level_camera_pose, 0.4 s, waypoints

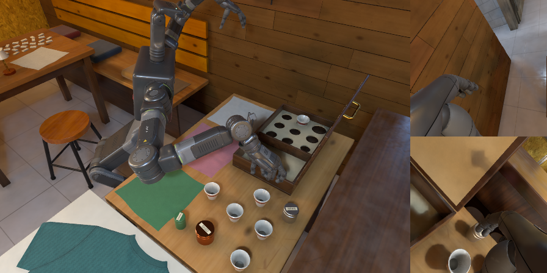R 193 750 634, 0 100 1, 92 0 -38, 72, tips 15 3 125, 24 90 125, 7 90 125, -10 41 66, -21 39 60. L 130 548 1478, 0 100 0, -100 0 -5, 96, tips 15 12 123, 21 -106 124, 4 -106 125, -13 -107 122, -28 -104 102. Base. Camera 899, -2 67 75, 100 2 0
R548687409500600501592500462072t500500500i500500500m500500500r500500500l500500500 L532637619500600500400500495096t500500500i500500500m500500500r500500500l500500500 B500500500

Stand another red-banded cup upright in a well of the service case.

R546695405500600501592500462072t500499500i500500499r500500499
